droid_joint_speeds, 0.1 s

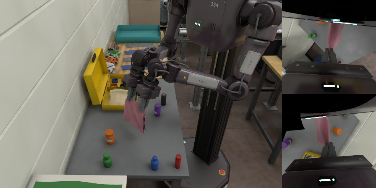R joints 3 9 -24 110 9 -91 -71, 489 -121 233, 34 -1 -94, 94 -3 34, 3. L joints 16 4 -45 97 7 -92 -54, 492 -17 231, 34 -1 -94, -94 2 -34, 4. Torso joints 928. Base. Camera 988 626 905, -49 -64 -59, -79 61 -2

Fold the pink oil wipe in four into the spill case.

[-0.01, 0.00, 0.01, 0.00, 0.00, 0.00, -0.01, 0.99, 0.00, 0.00, -0.01, 0.00, 0.00, 0.00, 0.00, 0.98, 0.000, 0.000, -0.008, -0.35]
